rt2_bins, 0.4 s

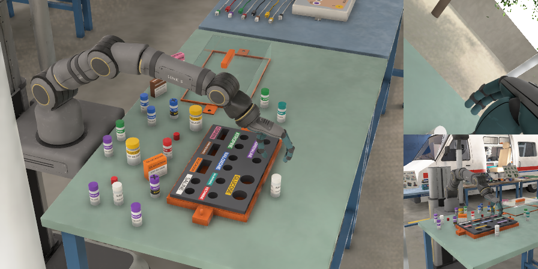R 712 -63 124, 15 0 -99, 99 0 15, 41, tips 13 12 104, 18 66 105, 3 66 105. Camera 1003 -1361 1120, -29 77 -58, 94 34 -1

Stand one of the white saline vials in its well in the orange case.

0 132 128 114 128 128 128 123 128 128 128 128 128 128 128 128 128
